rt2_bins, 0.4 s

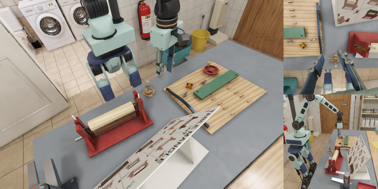R 500 82 1038, 0 0 -100, 23 -97 0, 46. Base. Camera 848 -196 1407, -60 27 -75, 52 85 -11

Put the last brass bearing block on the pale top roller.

0 127 194 91 128 127 164 169 128 128 128
